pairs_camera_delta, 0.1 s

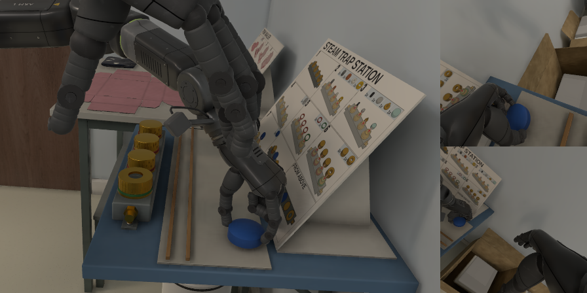R -48 -17 278, -11 90 41, 99 5 16, 96, tips 15 -12 123, 21 106 124, 4 106 125, -13 107 122, -28 104 102. L 42 124 611, -11 90 41, -86 -30 42, 34, tips 15 -12 124, 16 -77 125, 7 -43 69, -10 -40 61, -21 -40 55. Base. Camera 386, 11 -91 -41

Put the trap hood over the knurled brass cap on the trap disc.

R: position x=+0 y=+0 z=+0 rotation rx=+0.0 ry=+0.0 rz=-0.1 | L: position x=-15 y=-28 z=+8 rotation rx=+0.4 ry=-1.4 rz=-1.0 grip=-15 thumb thumb_x=+1 thumb_y=-13 thumb_z=-1 index index_x=+1 index_y=+12 index_z=-2 middle middle_x=+0 middle_y=+0 middle_z=-2 ring ring_x=+0 ring_y=+0 ring_z=-2 little little_x=+0 little_y=+0 little_z=-1 | base forward=+0 left=+0 turn_left=+0.0
